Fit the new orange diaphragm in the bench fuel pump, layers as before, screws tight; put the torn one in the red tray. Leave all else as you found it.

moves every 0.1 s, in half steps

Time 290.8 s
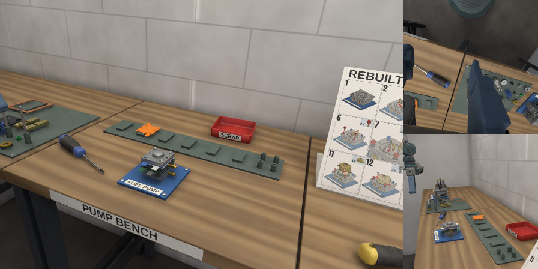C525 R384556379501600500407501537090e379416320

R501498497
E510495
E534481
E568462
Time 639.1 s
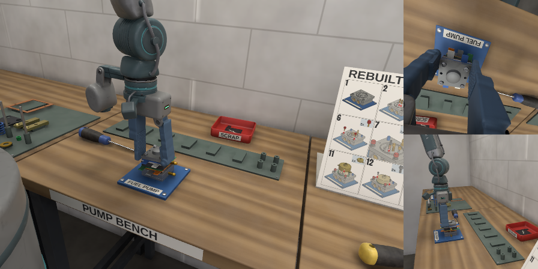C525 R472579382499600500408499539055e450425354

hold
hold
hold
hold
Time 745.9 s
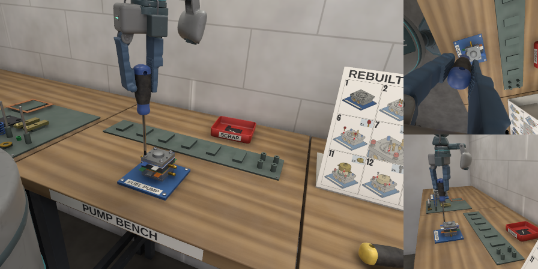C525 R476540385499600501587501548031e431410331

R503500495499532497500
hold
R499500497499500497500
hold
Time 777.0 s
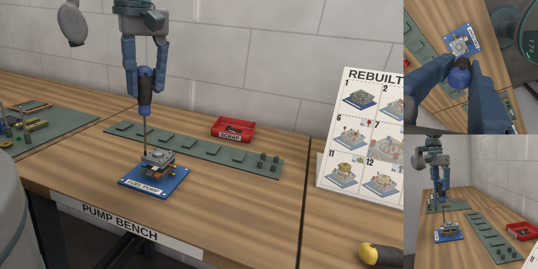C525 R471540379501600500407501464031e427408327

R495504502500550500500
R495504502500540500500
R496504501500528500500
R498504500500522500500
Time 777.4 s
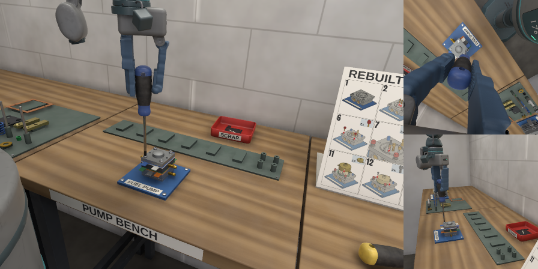C525 R471540380501600499401501486031e427408328

R498504500502520500500
R498504500502520500500
R498504500500520500500
R498504500500520500500
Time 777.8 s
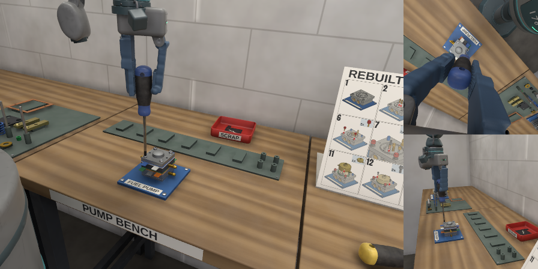C525 R470540380501600499400501498031e427408328

R496504500500520500500
R496504500500520500500
R498504500500520500500
R498504500500522500500
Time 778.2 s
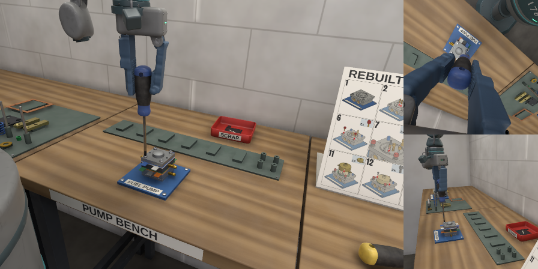C525 R470540381501600499400501509031e427408328

R498504500502522500500
R500498498500494500500
hold
hold
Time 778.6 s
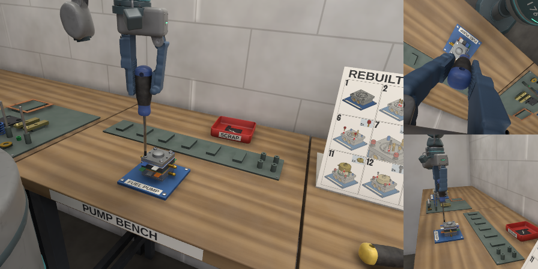C525 R470540381501600499400501508031e427408328

hold
hold
R498482496502500500500
R502470496502492500500
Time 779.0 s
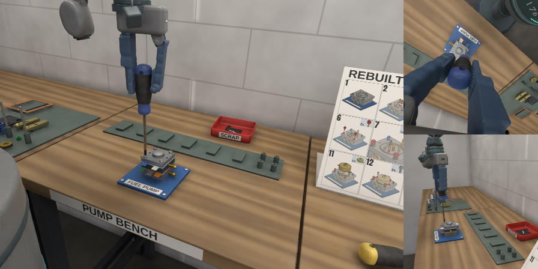C525 R470539380501600500400501508031e426408327

R520474497502452500500
R540488500500408500500
R554498505500382500500
R558498509500376498500
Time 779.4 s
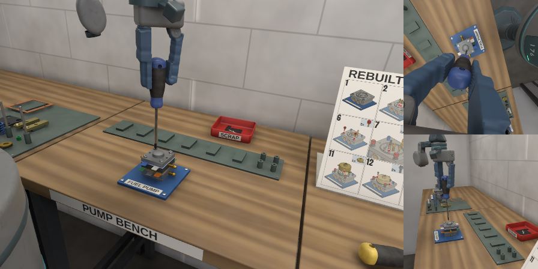C525 R479537381499600500416500446031e429409328

R558498509501376498500
R556496510501378496500
R540496509500378497500
R523496507501376497500
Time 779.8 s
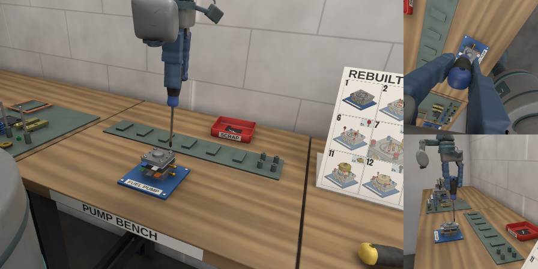C525 R489537383499600500487500401031e435411332

R512496507501376498500
R510498508502384496500
R505504505500426498500
R499510502501470498500
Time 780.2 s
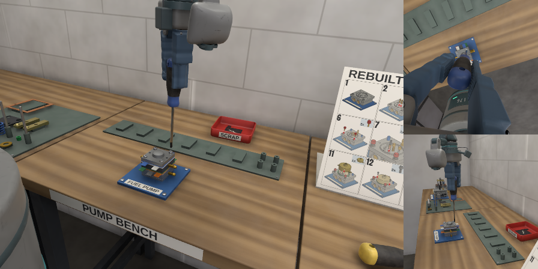C525 R491538385500600500551500414031e437412333

R497508498
R497502498
hold
hold
hold
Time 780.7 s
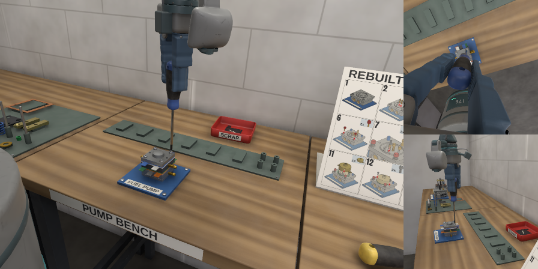C525 R491539385501600501551500414031e438412334

hold
R496498500
R496504500
R497510498500508500500
R492508493499550502500
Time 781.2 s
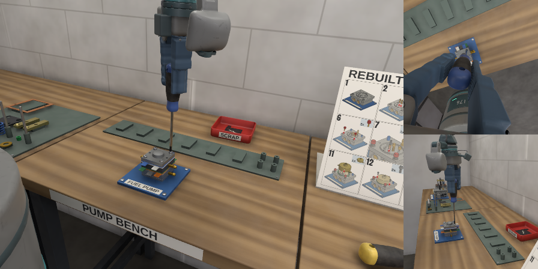C525 R491540385500600500547500412031e438412334

R489502491499596502500
R483502490499622502500
R481502494500626502500
R480500498500626502500
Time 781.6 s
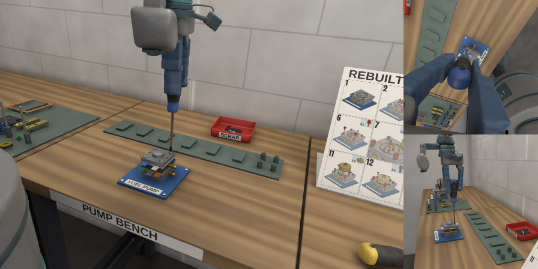C525 R488540383501600500465500406031e437412333

R480500501500626502500
R480500505501628502500
R484500508501628502500
R487500513500626503500
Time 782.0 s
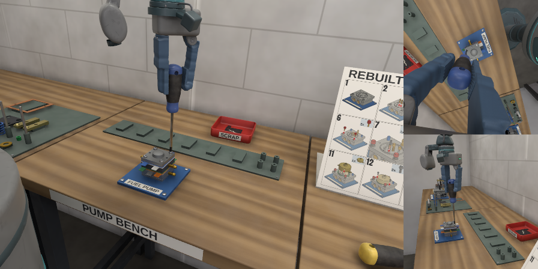C525 R485540385501600499405501469031e435411333

R491500514501626503500
R495500515502626500500
R496500514502626500500
R501500514502626500500
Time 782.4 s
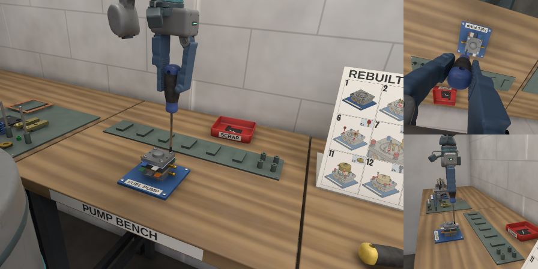C525 R484540388500600499416500555031e436412335

R504500513502628499500
R510500512502628499500
R513500510501626498500
R515500505501626498500
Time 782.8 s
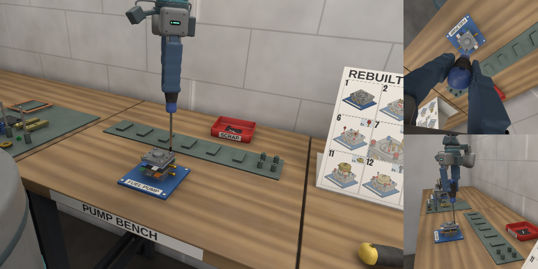C525 R486540391499600499491501600031e437413337

R514500501500626498500
R516500498500626498500
R515500494498626499500
R513500491497628499500
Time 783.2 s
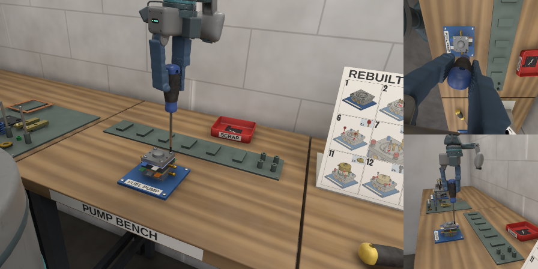C525 R490540391499600500572501569031e439414338

R511500488497620497500
R506498489497576498500
R501498494498530499500
hold
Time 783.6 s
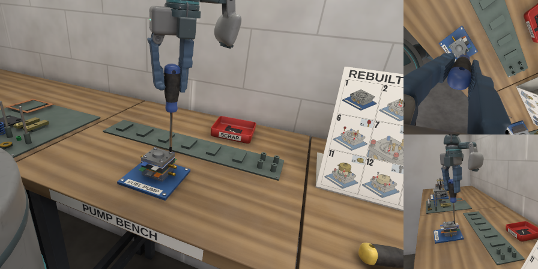C525 R491540389499600501595501530031e440414337

R497498497499500497500
hold
hold
R499492497
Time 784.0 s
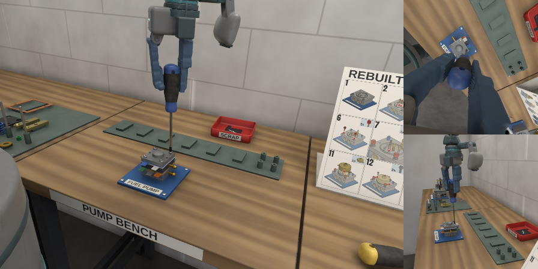C525 R491540389500600501595500530031e439413337

R499486497498492499500
R493486502498450499500
R485492506500404500500
R481498507501378498500
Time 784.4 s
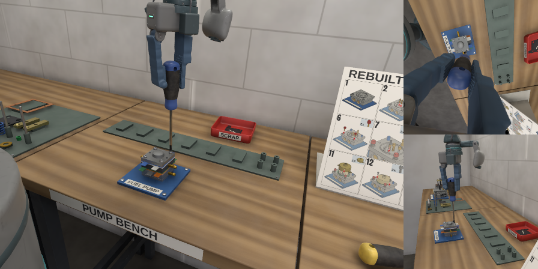C525 R490539390500600500573500568031e438413337

R480498503501374498500
R480496498500374500500
R479496495501376502500
R482498492500376502500
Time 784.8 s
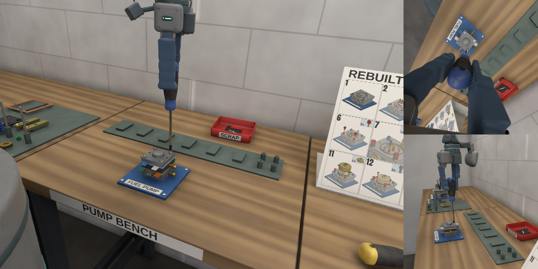C525 R486539390500600500504500600031e436412336

R486498488502374500500
R489498486502374500500
R490496483500374500500
R494498481500374500500
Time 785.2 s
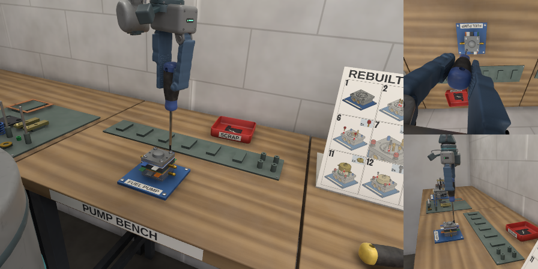C525 R484539387500600500418500557031e435411334

R499498483500374500500
R502498483502374499500
R506496484499374498500
R508496486500374498500
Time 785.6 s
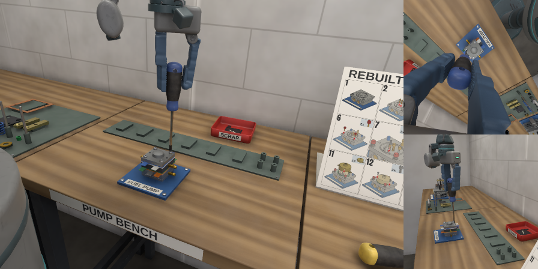C525 R485539384500600500404500471031e435411333

R510496490500372498500
R514498493501372498500
R515498496501374498500
R514496498500374500500
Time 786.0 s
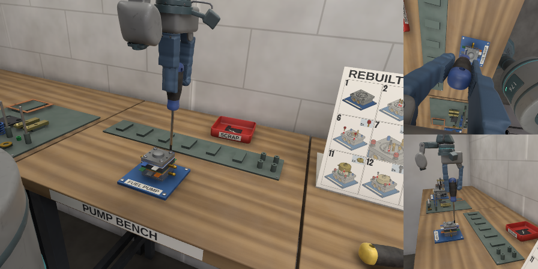C525 R488539383500600500453500412031e436411333

R513496503499374498500
R512498507501374498500
R510498510502382498500
R505496505502424498500
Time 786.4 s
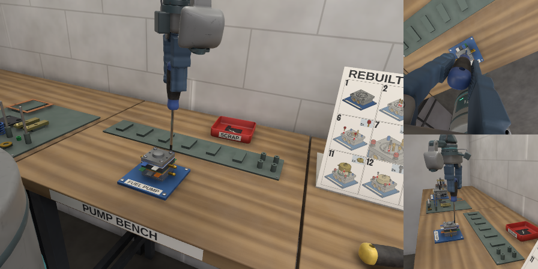C525 R491539385500600500545499411031e438412334

R499496502501468498500
R497498498
hold
hold
hold
